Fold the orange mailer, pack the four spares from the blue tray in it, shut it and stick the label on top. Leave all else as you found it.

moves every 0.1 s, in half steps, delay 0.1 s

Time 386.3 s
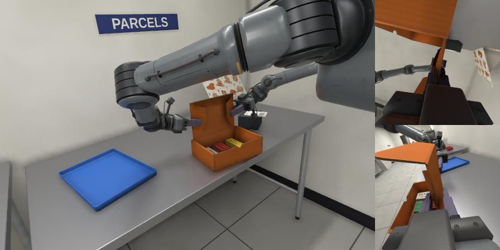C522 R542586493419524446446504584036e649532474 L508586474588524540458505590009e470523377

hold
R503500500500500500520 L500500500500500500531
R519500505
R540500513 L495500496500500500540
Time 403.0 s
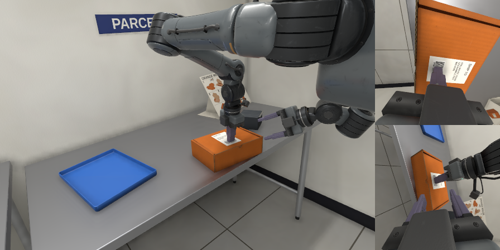C522 R564585439424543549477412541060e675565451 L538604457498599515452486586000e488497411

hold
L502506501
L502502501
L502500501
L502498501
R500500500 L502496501
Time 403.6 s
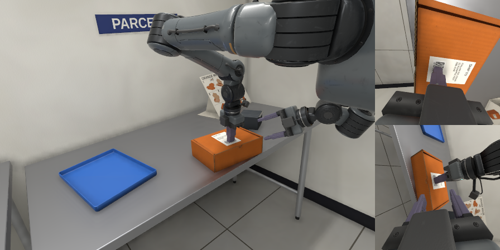C522 R564585439424543549477412541060e675565451 L538604457498599514452486587000e488497411

L500496500
L500496500
L498490499500500500540
L494462488500500500540
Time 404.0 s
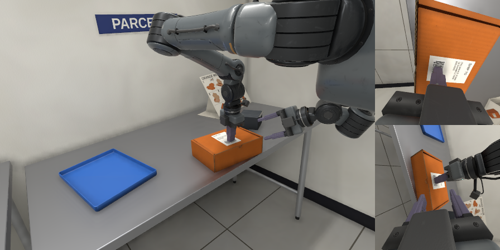C522 R564585439424543549477412541060e675565451 L538603457498599514452486587000e488496410

L488434476500500500540
L477434457500500500540
L468444440500500500540
L465452430500500500540
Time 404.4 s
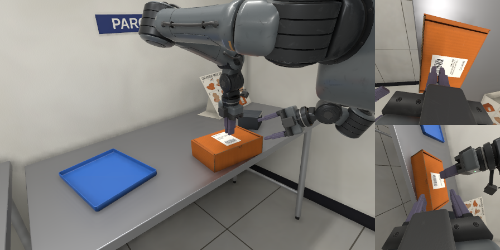C522 R564585439424543549477412541060e675565451 L536591452498599515452486586015e483490404

L465454430499500502531
L465454430
L470458437
L482474461
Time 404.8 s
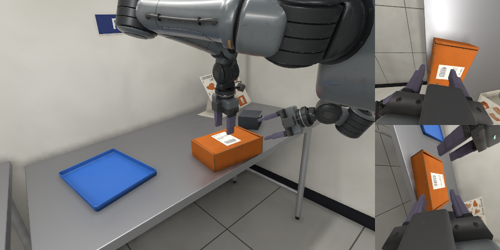C522 R564585439424543549477412541060e675565451 L527579435498599515452486586060e472483384

L494492488
hold
hold
hold
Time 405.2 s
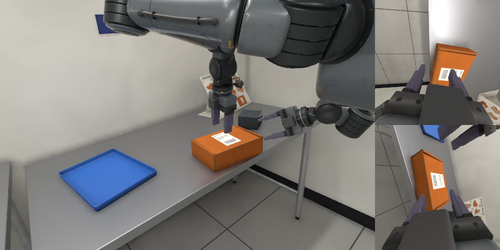C522 R564585439424543549477412541060e675565451 L525577432498599515452486587060e471483383

hold
L497500500
hold
hold
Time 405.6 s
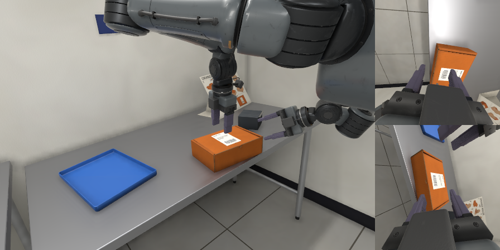C522 R564585439424543549477412541060e675565451 L525577432497599515452486587060e471483382

hold
hold
hold
hold
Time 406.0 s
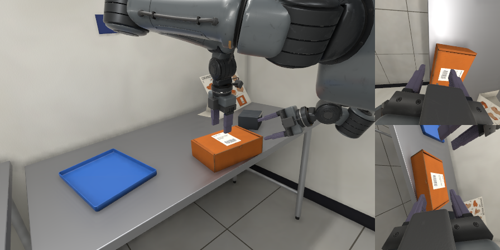C522 R564585439424543549477412541060e675565451 L525577432497599515452486587060e471483382

hold
hold
hold
hold
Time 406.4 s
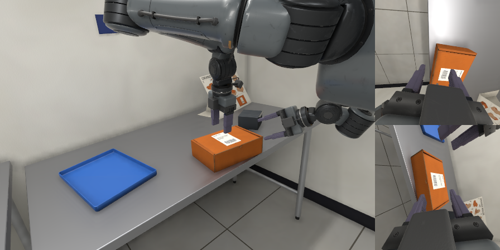C522 R564585439424543549477412541060e675565451 L525577432497599515452486587060e471483382

done
